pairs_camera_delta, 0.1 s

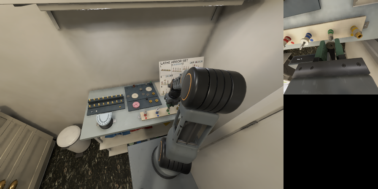R 208 73 691, 0 66 75, 97 -18 16, 25. Base. Camera 664, 0 -67 -75

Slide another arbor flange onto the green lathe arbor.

position x=+0 y=+2 z=+2 grip=-25
